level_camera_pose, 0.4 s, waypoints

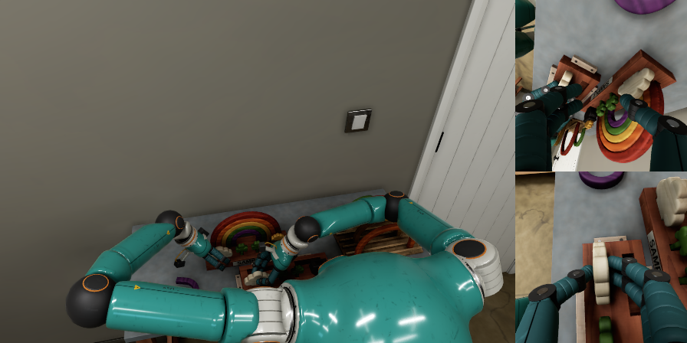R -2 970 695, -57 82 -7, -16 -2 99, 14, tips 0 -16 145, 12 15 147, -12 15 147. L -128 908 719, 43 87 24, -64 11 76, 47, tips 0 33 146, 12 -32 147, -12 -32 147. Base. Camera 1016, 0 63 78, 100 1 0
R499743424443582493484498599014t500500500i500500500m500500500 L468727430543587524436511576047t500500500i500500500m500500500 B500500500

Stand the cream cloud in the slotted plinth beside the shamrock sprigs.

R499740424443582492484498599032t500492501i500507500m500508500 L444735426525596512434507575048
